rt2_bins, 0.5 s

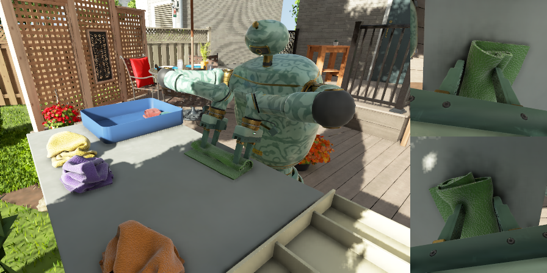R 416 -52 823, 30 0 -95, -95 -8 -30, 48. L 403 116 822, 30 2 -95, 95 6 31, 48. Base. Camera 975 619 1232, -58 -72 -39, -78 62 1

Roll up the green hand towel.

0 134 129 129 127 115 129 196 133 128 129 128 117 128 197 128 128 128
